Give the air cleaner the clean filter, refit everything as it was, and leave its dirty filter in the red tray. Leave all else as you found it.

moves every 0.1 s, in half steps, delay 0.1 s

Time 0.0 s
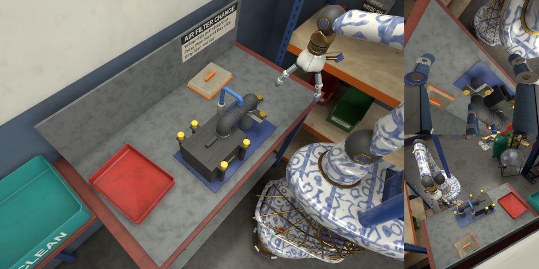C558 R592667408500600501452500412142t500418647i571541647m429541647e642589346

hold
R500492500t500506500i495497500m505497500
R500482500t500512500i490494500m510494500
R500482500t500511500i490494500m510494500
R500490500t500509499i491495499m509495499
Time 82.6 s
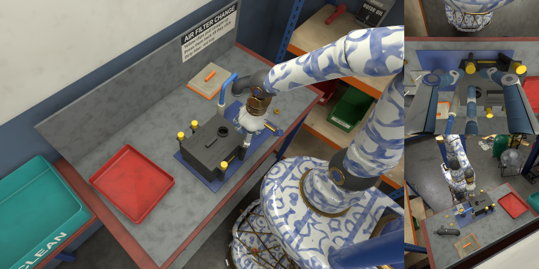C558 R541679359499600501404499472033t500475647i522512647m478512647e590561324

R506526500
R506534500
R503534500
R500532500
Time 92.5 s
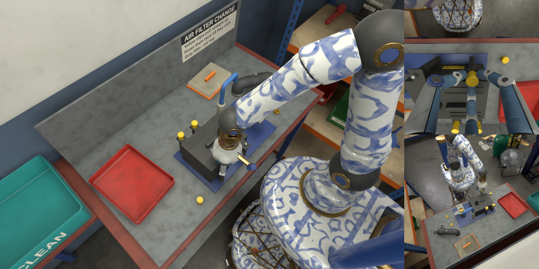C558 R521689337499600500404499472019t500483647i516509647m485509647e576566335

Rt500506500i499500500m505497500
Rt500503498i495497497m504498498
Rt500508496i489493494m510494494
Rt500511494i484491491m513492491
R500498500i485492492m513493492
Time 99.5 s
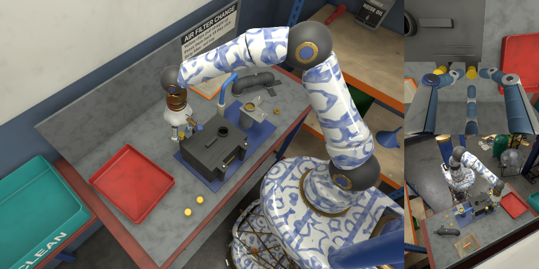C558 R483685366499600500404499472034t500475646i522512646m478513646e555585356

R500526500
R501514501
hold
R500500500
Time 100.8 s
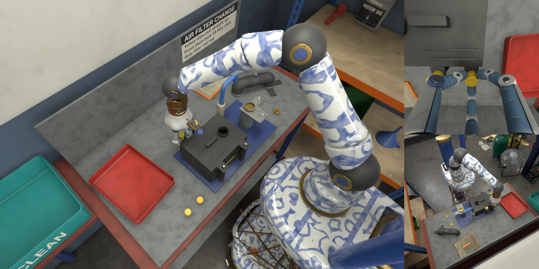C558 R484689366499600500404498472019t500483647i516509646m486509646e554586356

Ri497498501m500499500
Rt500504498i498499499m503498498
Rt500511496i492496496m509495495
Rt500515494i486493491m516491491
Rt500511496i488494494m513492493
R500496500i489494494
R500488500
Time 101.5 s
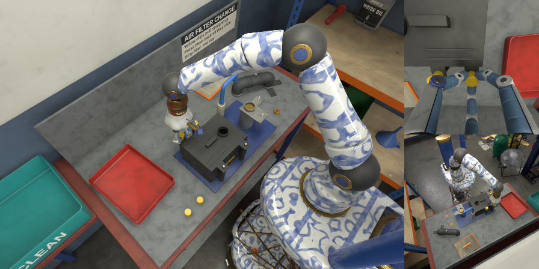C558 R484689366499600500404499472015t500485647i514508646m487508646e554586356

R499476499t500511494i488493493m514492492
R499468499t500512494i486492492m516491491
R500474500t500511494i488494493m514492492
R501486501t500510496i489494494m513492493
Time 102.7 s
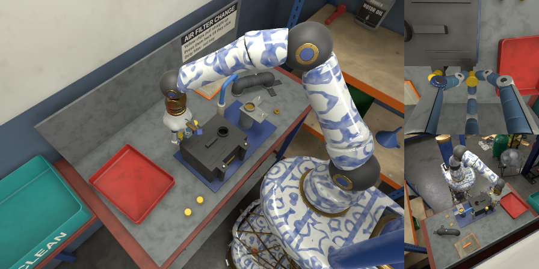C558 R483685358499600500404499472014t500485647i514508646m488508647e554583351

R489518394
R489520391
R489520391t500510495i489495495
R489520394500500500500t500511494i488495494m513491492
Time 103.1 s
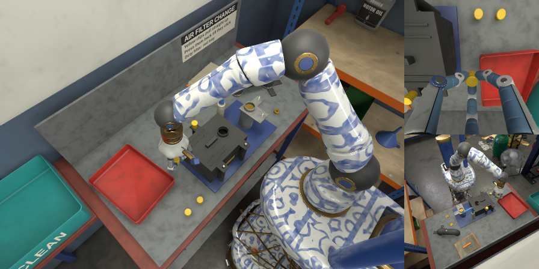C558 R481689335498600500404498472014t500485647i514508646m488508647e549583343

R488520393t500510495
R489522391500500500500i489495494
R491534396
R490548406500500500500
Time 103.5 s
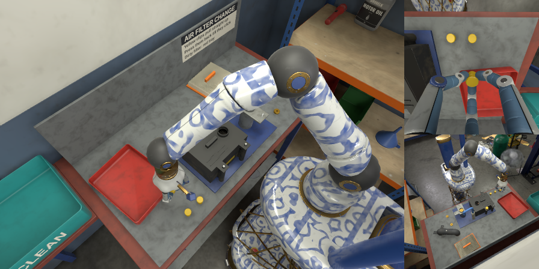C558 R479694311499600501404499472014t500486646i514509646m487508647e541586332

R490566423t500510495i488494494m514491492
R494580442t500512494i486493493m515490491
R497580465t500513493i485492491m517489489
R499568486t500514493i484492491m518489489
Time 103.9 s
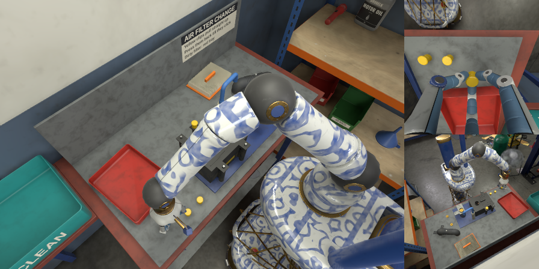C558 R477710295499600501404500472014t500486646i514509646m487508647e531595324

R500550497
R500534500501500501500
R501516501t500511494i487493493m515490491
R501508501t500510495i489495495m513492493
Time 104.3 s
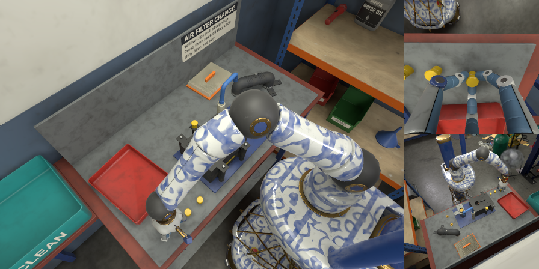C558 R477719294499600501404499472014t500486646i513508645m488508646e528599322

Rt500511495i487494494m515491492
Rt500513493i485493492m516490490
Ri484492492m517489489
R500504500
R500502500t500510495i488494494m513492493
Rt500503499i496498499m505497498
Rt500499500i501500500m499500500
Rt500499500i501501500m499500500
Rt500498500i502501500m499501500
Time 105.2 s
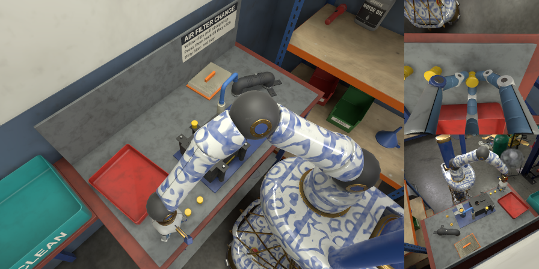C558 R477719294499600501404499472017t500484646i515509646m486509646e528599322

Rt500498500i502501500m498501500
Rt500494500i505503500m495503500
Rt500493500i506503500m493503500
Rt500494500
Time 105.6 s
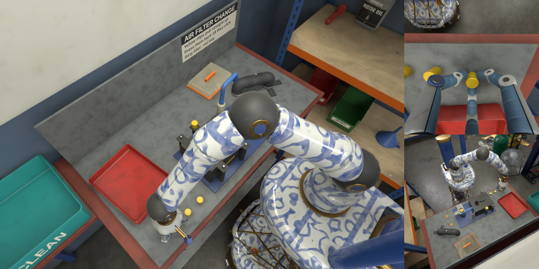C558 R477719294499600501404499472024t500480646i518511646m483511646e527599322

Ri502501501
R500496500t500498500i501500501
R500478500m499500500
R501458501
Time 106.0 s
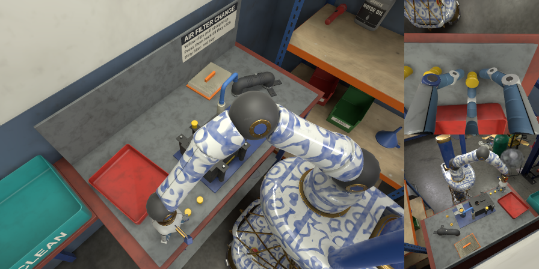C558 R477719294499600501404499472033t500476646i521513647m479513646e528598323

R506442514
R508434529499500499500e534462531
R513436556e540460545
R518442580e547460549
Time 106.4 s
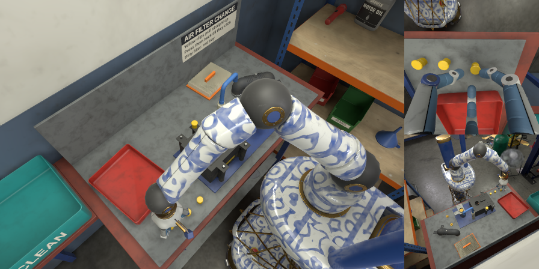C558 R478706299498600501404499472034t500475646i522512647m478513646e536590328

R522450594
R523460598499502499500
R523464601
R525466602
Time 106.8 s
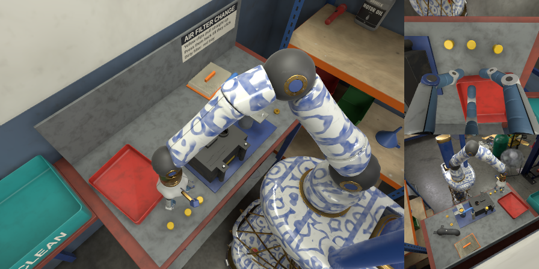C558 R483695320498600500404499472034t500475646i522512647m478513647e547583339

R523466601
R523468598500500500500
R525468600
R525466600
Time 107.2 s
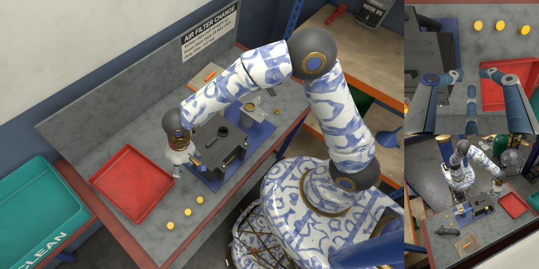C558 R488688342498600500404498472034t500475646i522512647m478513647e557579347

R525466600
R523468601499500499500
R523472598
R522476594
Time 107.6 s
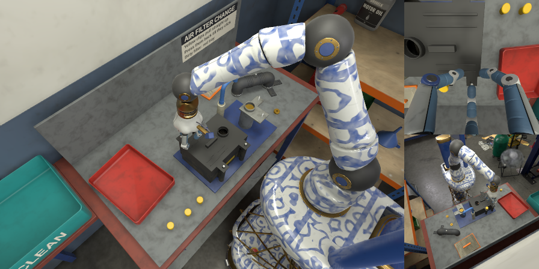C558 R493681364498600500404498472034t500475646i522512647m478513647e564578353

R517488570e517508529
R512500546e509510522
R505504524
R502502507
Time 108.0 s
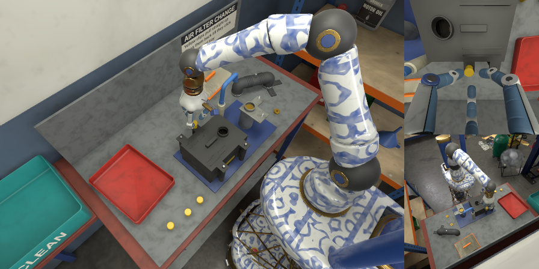C558 R496679378498600500404498472034t500475646i522512647m478513647e566580358

hold
hold
R500500500
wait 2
R500520500
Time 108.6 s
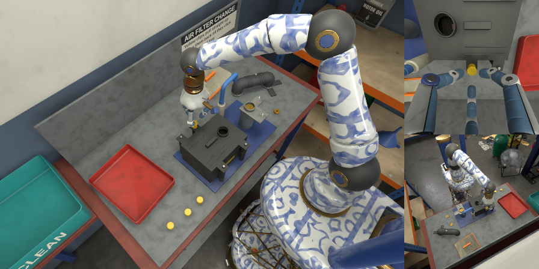C558 R496679379499600500404499472034t500475646i522512647m478513647e566580358

R500540500
R499546501
R499538501
R499522499
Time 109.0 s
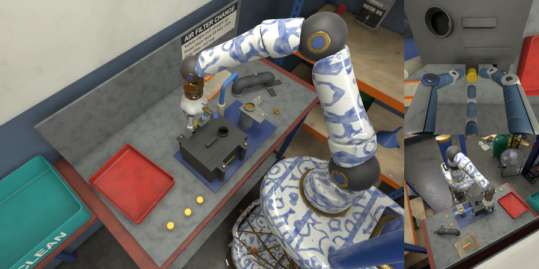C558 R495688379499600500404499472034t500475646i522512647m478513647e563583361

hold
hold
Rt500502500i497499500m502499500
Rt500504500i496497500m504497500
Ri496497500
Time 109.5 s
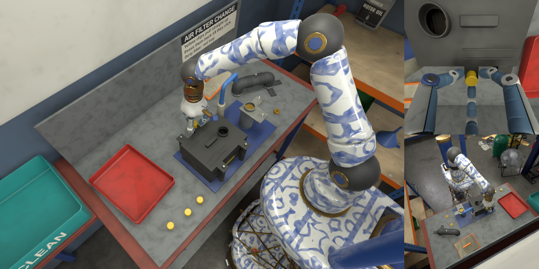C558 R495689379498600500404498472032t500476646i521512647m479512647e563584361

Rt500504501i495497500m504497500
Rt500504501i495498500m504498500
Rt500504500i495498500m504498500
Rt500506500i495497500m504498500
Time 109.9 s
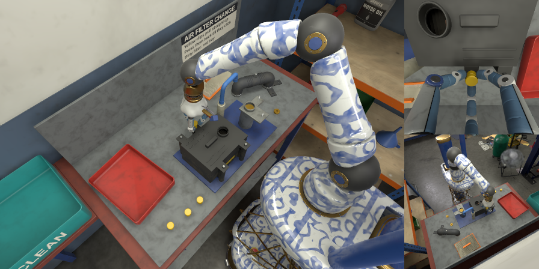C558 R495689379498600500404498472021t500481647i515509647m484509647e563584361

Rt500506500i499499500m504498500
Rt500501500m505498500
Rt500504498i494496497m504497498
R500502500t500509495i487492493m510494494
Rt500512494i484491491m512493492
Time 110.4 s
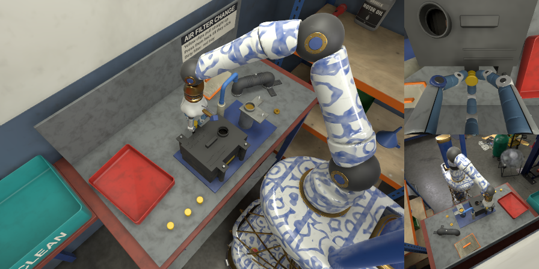C558 R495689379498600500404498472016t500483647i514508647m487508647e563583361

R500498500i485492492
R500488500
R500476500t500510495
R500468500t500512494i484491491m514492492
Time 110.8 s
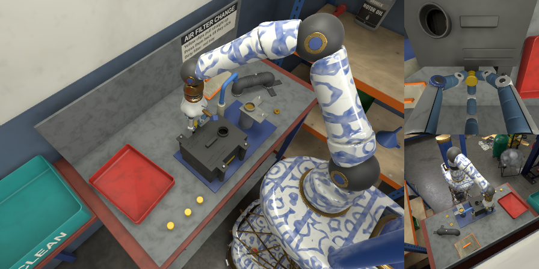C558 R495687379499600500404499472014t500484647i513508647m487508646e564583360

R500474500t500510495i486491492m512493493
R499486501
R500494500
hold
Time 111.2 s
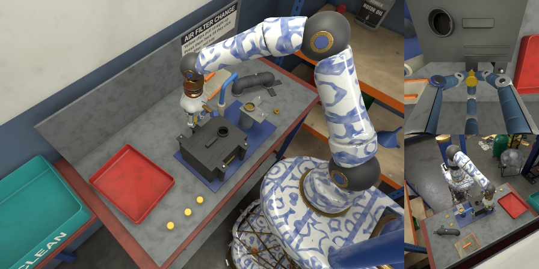C558 R495683379498600500404498472014t500484646i513508647m487508646e565581359

hold
R495488485
R490476466
R482484440
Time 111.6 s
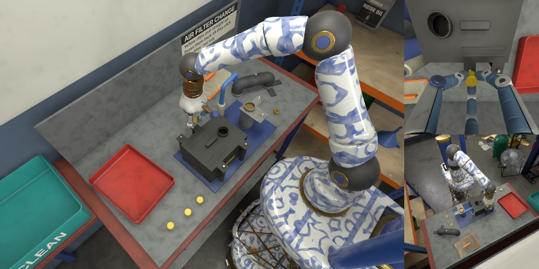C558 R494681375498600500404499472014t500484646i513508647m487508646e565580357

R477502419
R474514408
R472520403
R472524403
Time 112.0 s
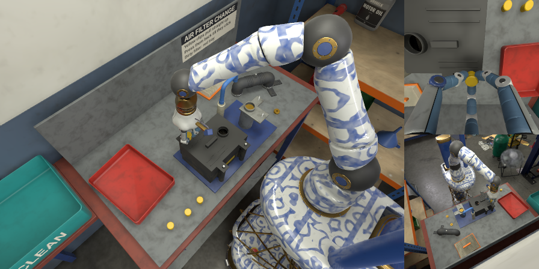C558 R489683356499600500404499472014t500484646i513508647m487508646e560579350

R474526405500500500500
R474524405501500501500
R472524403
R472524403
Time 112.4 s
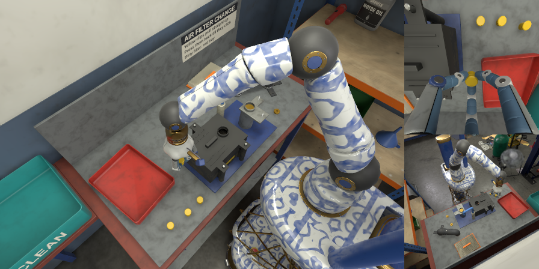C558 R484688334499600501404499472014t500484646i513508647m487508646e551580343

R473524406e459520470
R473524406500500500500e458522469
R474524405
R474524405
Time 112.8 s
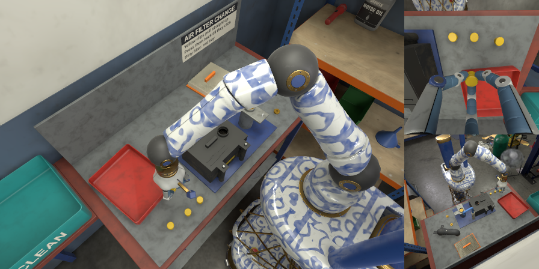C558 R478694313499600501404499472014t500484646i513508647m487508646e542585335

R475526406
R474534408t500511495m513492493
R474542410t500510495i487491492m512493493
R477556424501500501500t500511494i485490491m513492492
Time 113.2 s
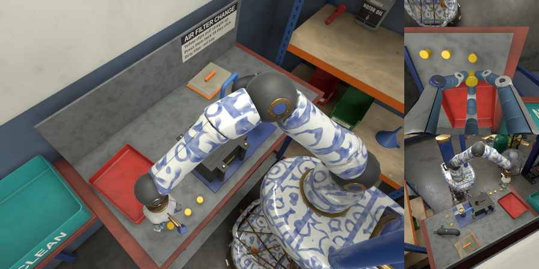C558 R472701293500600500404500473014t500484646i513508647m487508646e532593324

R485568440t500513494i483489490m515491491
R492566462t500514493i482489489m517490490
R497558483
R498544496
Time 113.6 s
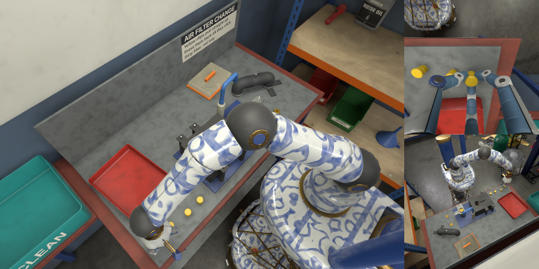C558 R470715283500600501404500473014t500484646i513507647m487507646e525603317

R500530500t500512494i484491491m514492492
R500514500t500510496i487492493m511493494
R501508501t500511495i487492493m513493493
Rt500512495i486490492m515492492
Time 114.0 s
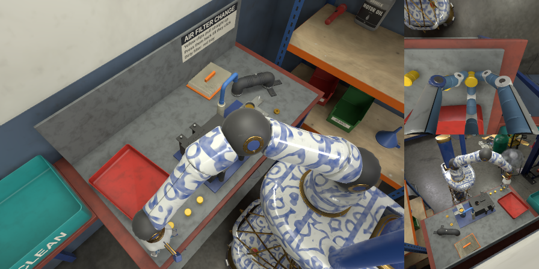C558 R470719283499600501404499473014t500484646i512508646m487507646e524605316

Rt500514493i484489490m517491490
Ri483489490
R501504501m517490490
R501502501t500511495i487492493m513493493
Rt500504499i495497498m505497498
Rt500499500i501500500m499500500
Rt500499500i501500500m499501500
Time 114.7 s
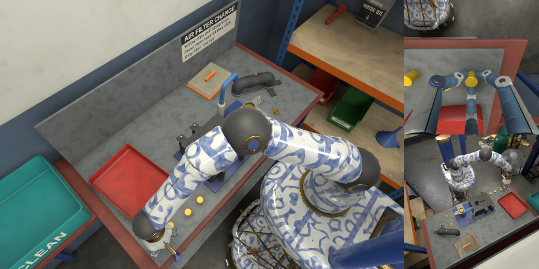C558 R470719283499600501404499473016t500484647i513508647m486508646e524605316

Rt500498500i501501500m499501500
Rt500498500i502501500m498501500
Rt500494500i506503500m495503500
Rt500493500i507504500m494504500
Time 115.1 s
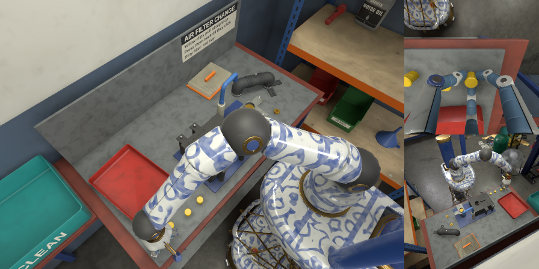C558 R470719283499600501404499473022t500480647i516509647m484509646e524605316

Rt500495500
hold
R500496500
R500480500
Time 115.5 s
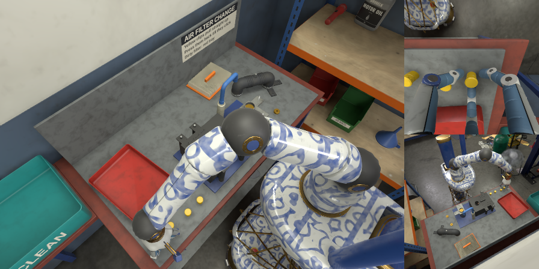C558 R470719283499600501404499473033t500475647i521512647m479512646e524605316

R501462501t500497500i502501500m498501500
R506446508500508500500i503501500m497502500
R509438519500516500500t500497500
R520442537500524500500m498501500
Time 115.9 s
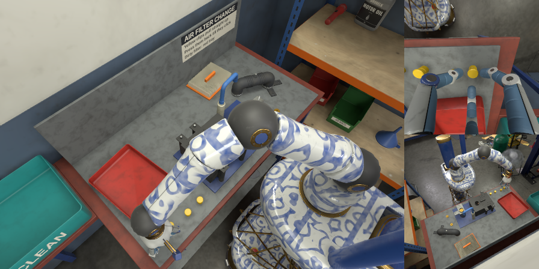C558 R471708285499600501402499478038t500473647i524513647m477514646e528597318

R529450554500528500500e539454534
R536458569500530500500
R540464578499532499500
R543468583499532499500
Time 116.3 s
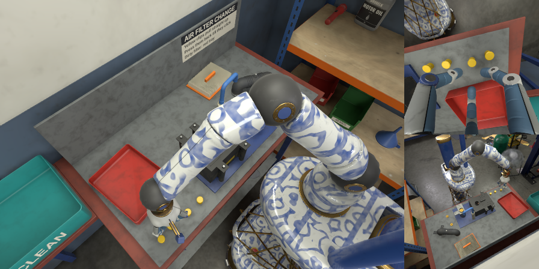C558 R478699300498600501400498501040t500472647i524514647m476514646e538587326

R544472588500532500500
R547474587500530500500
R547472587499530499500
R546472586499530499500
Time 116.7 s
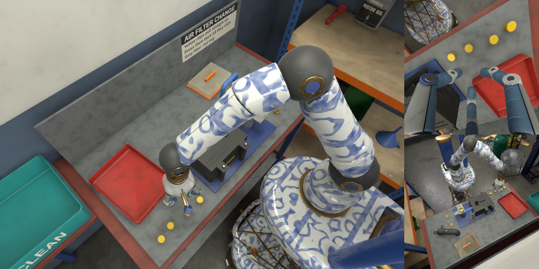C558 R488693319498600500403498525040t500472647i524514647m476514646e550578332

R546472586500530500500
R547472587501530499500
R547474587500530497500
R546474589499530499500
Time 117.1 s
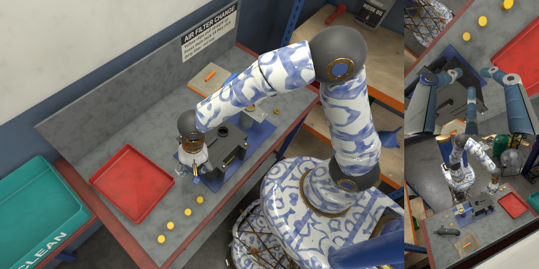C558 R498687339499600500411499546040t500472647i524514647m476514646e561572336

R544472588500530500500
R545474583501528499500
R541476576501526499500
R532482560500520500500
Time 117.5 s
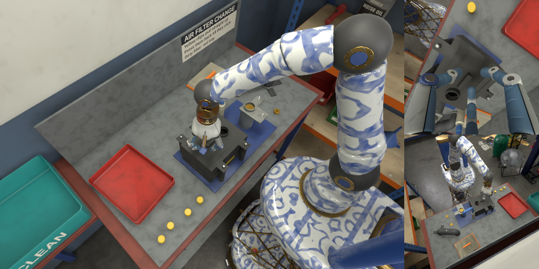C558 R508681357499600501423499564040t500472647i524514647m476514646e570569338

R523488540500514500500
R512492522501508499500
hold
hold
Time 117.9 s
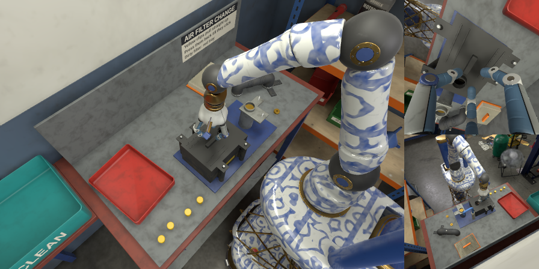C558 R511679363499600501428499570040t500472647i524514647m476514646e572568338

hold
R500500500
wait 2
R500514500
R500530500
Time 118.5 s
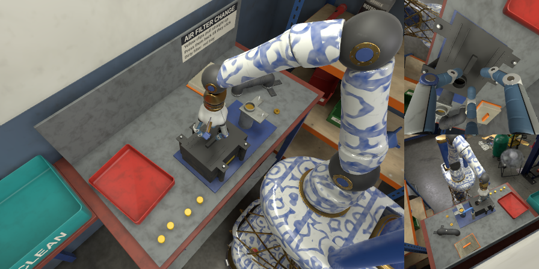C558 R511680363499600501428499569040t500472647i524514647m476514646e571569339

R500538500
R503538500
R503534500
R500528500
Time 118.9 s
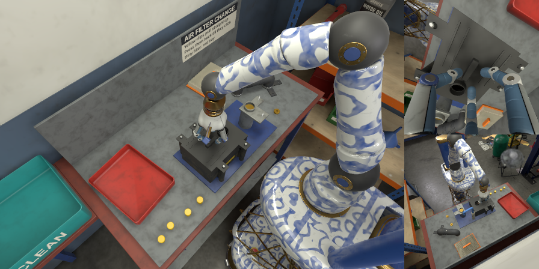C558 R511688363499600501428499570040t500472647i524514647m476514646e568571342

R500516500
hold
R501500499499500499500
Rt500503500i497499500m502499500
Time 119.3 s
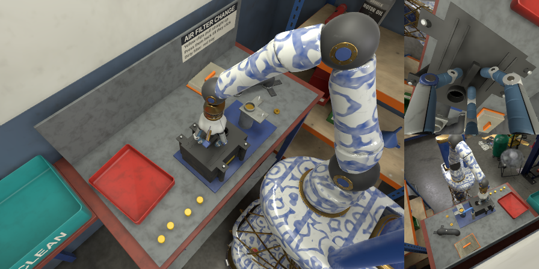C558 R511691363499600501428499569040t500472647i524514647m476514646e566572343

Rt500505500i495498500m504498500
Rt500505500
Rt500505500i495497500m504498500
Rt500505500i495497500m504497500
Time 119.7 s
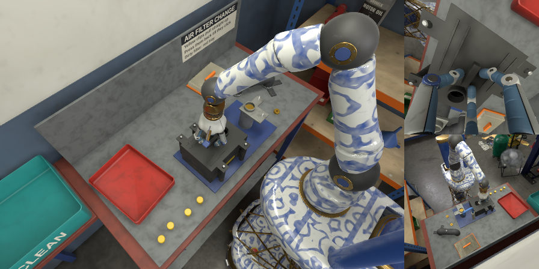C558 R511691363499600500428500569031t500477647i520512647m479512646e566572343

Rt500505500m504497500
Rt500503500i495497500m504497500
Rt500500499i495497500m504498500
Ri495497500m504498500
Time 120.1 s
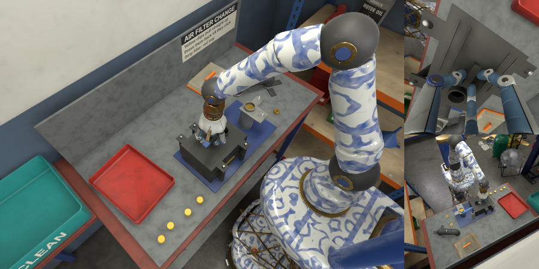C558 R511691363500600500428500569021t500481647i515509647m483509647e566572343

Ri499499500m504498500
Rm504497500
Rm504497500
Rm505497500
